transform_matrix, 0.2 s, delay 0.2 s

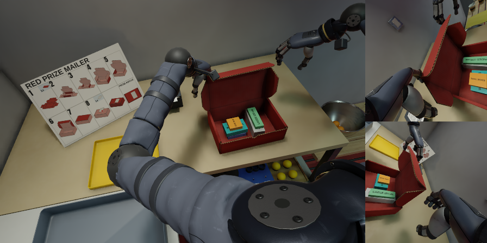R 612 -196 220, 15 7 -99, 65 75 15, 56, tips 15 11 124, 21 82 125, 4 82 125, -12 83 121, -28 85 109. L 646 133 207, 14 2 -99, -66 74 -8, 74, tips 15 -2 124, 24 -92 125, 6 -92 125, -9 -40 66, -21 -39 60. Base. Camera 39 307 739, 66 -9 -75, -27 -95 -13
right matrix: -0.748 0.645 0.154 0.612 0.660 0.748 0.069 -0.196 -0.071 0.153 -0.986 0.220; gripper: 0.056; thumb: 0.015 0.011 0.124; index: 0.021 0.082 0.125; middle: 0.004 0.082 0.125; ring: -0.012 0.083 0.121; little: -0.028 0.085 0.109
left matrix: -0.734 -0.664 0.145 0.646 -0.668 0.744 0.022 0.133 -0.122 -0.080 -0.989 0.207; gripper: 0.074; thumb: 0.015 -0.002 0.124; index: 0.024 -0.092 0.125; middle: 0.006 -0.092 0.125; ring: -0.009 -0.040 0.066; little: -0.021 -0.039 0.060
base: 0.000 0.000 0.000

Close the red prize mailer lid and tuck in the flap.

right matrix: -0.693 0.706 0.146 0.647 0.711 0.703 -0.025 -0.140 -0.120 0.086 -0.989 0.211; gripper: 0.074; thumb: 0.015 0.002 0.124; index: 0.021 0.091 0.125; middle: 0.004 0.092 0.125; ring: -0.012 0.092 0.122; little: -0.028 0.094 0.107
left matrix: -0.732 -0.666 0.144 0.646 -0.671 0.742 0.019 0.132 -0.119 -0.083 -0.989 0.205; gripper: 0.075; little: -0.021 -0.039 0.059
